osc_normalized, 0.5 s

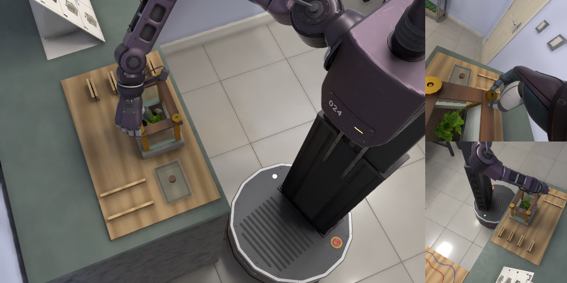R 399 -363 1039, 0 0 -100, 70 71 0, 9, tips 8 23 105, 18 53 106, 5 37 59, -8 34 53, -18 34 48. Base. Camera 592 127 2066, -28 -31 -91, -77 64 2

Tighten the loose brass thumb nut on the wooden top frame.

[0.000, 0.000, 0.000, 0.000, 0.000, 0.000, 0.60, -0.001, -0.094, 0.014, -0.021, 0.097, 0.022, 0.000, 0.000, 0.000, 0.000, 0.000, 0.000, 0.000, 0.000, 0.000, 0.000, 0.000, 0.000]
